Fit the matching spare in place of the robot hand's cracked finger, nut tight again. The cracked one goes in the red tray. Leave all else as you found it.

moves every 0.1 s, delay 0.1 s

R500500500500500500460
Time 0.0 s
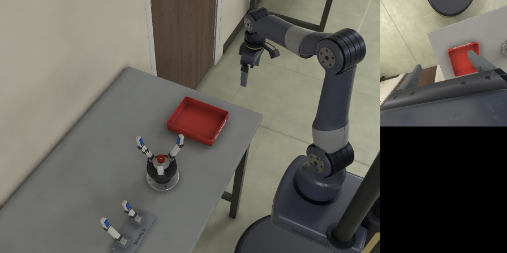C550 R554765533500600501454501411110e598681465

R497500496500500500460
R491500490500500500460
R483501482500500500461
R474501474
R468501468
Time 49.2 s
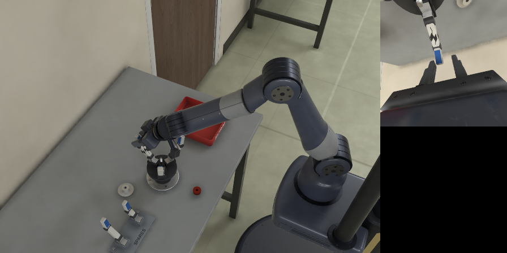C550 R455785476437571532455500411039e559693451

hold
R500512506
R502507504
R502499501
R506489495
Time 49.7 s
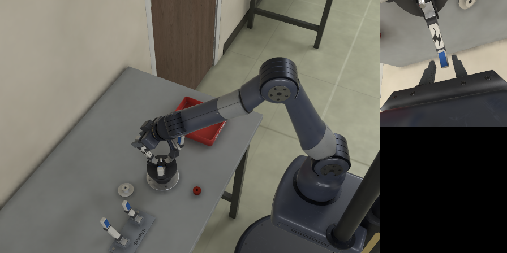C550 R455787477439573532454500411040e558694452

R507489495
R505490496
R503494498
hold
hold
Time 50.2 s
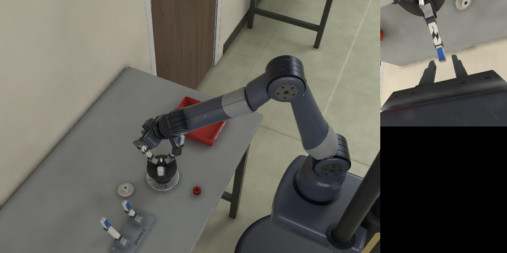C550 R457783475439573531455500411040e562692451

hold
R499504502
R497508504
R496510505
R496510505
R497509505
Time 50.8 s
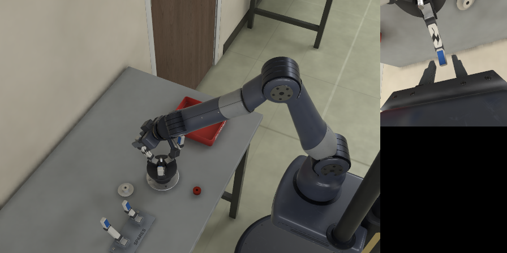C550 R455787476439573531455500411040e558694452

R498508504
R499505502
hold
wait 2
R501499500500500500460
hold
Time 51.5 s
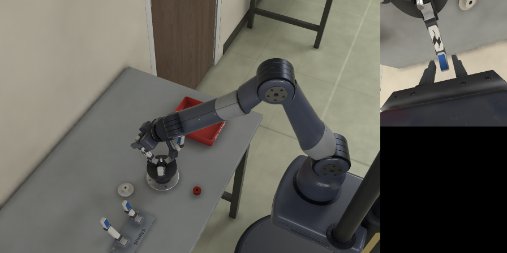C550 R454789477439573531454500411040e557695452

hold
hold
hold
hold
hold
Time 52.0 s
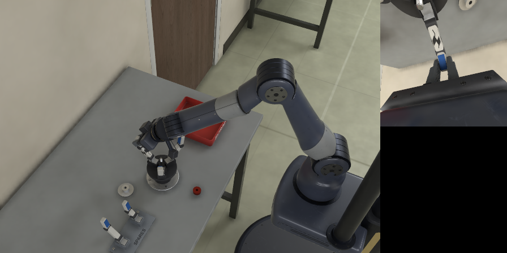C550 R454789477439573531454500411017e556695452

hold
R501490501
R501481501
R501476502
R502478506499500499500
R502487519497500495500
R502499533496500492500
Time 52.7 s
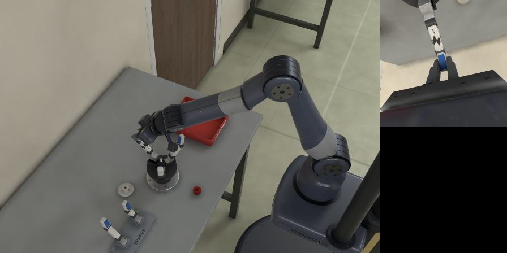C550 R454781478440574531454500411017e561692452

R502512544494500488500
R504519548493500485500
R507524549491500483500
R511525547491500481500
R518525544491500480500
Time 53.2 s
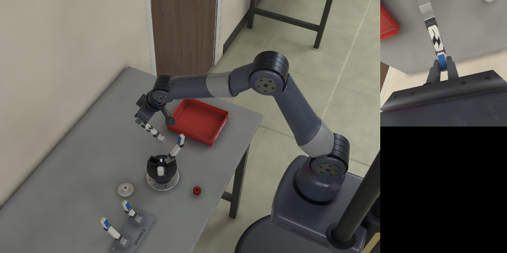C550 R456787501460589520454500411017e553700465

R525526542490500480500
R533525538490500480500
R539524533490500480500
R544522529491500480500
R546522527491500482500
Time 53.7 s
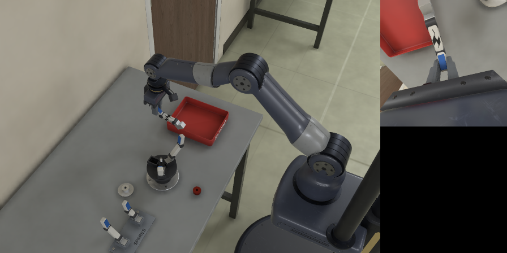C550 R471802523496600502455500411017e543717483

R545520524493500485500
R542519522494500487500
R531513517496500491500
R520509511498500494500
R510504505
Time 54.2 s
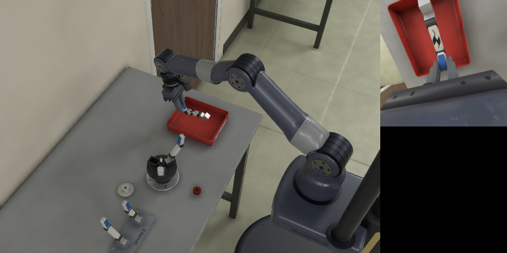C550 R493813536523597488455500411017e544728495

hold
hold
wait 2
R501499499
hold
hold
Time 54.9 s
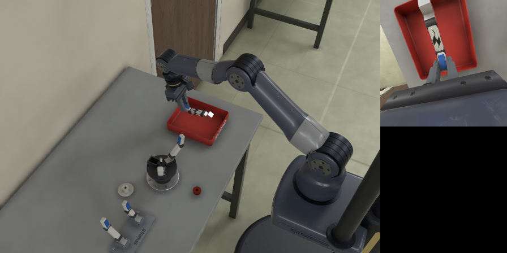C550 R495814537525596488455501411017e544729496

R504507500499500500500
R507517500499501500500
R506524500
R502526500
R501522500
